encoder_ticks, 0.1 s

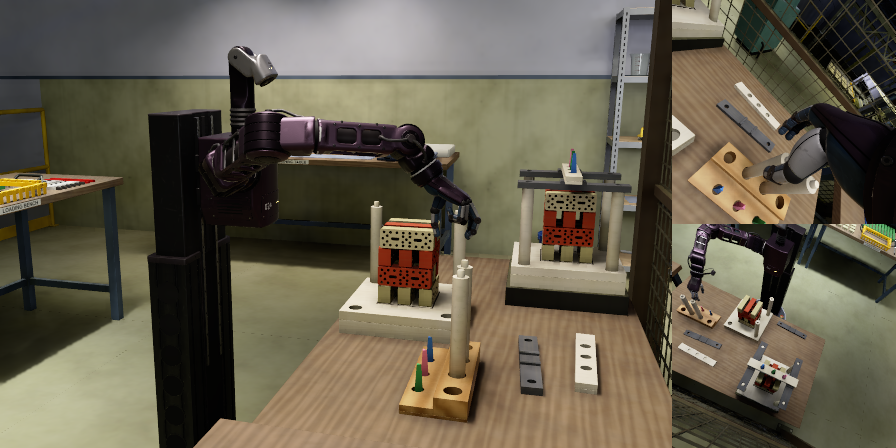R joints 122 49 -123 82 96 -51 25, 607 -267 287, -1 0 -100, 99 11 -1, 47, tips 13 10 105, 20 69 106, 5 69 105, -8 34 55, -18 33 50. Torso joints 644. Base. Camera 750 -1594 586, -27 94 -21, 96 28 0
3432,2606,649,2978,3145,1465,2335,47,13,10,105,20,69,106,5,69,105,-8,34,55,-18,33,50,644,0,0,2048

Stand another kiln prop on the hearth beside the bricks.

3397,2583,635,2866,3170,1482,2300,47,13,10,105,20,69,106,5,69,105,-8,33,55,-18,33,50,644,0,0,2048
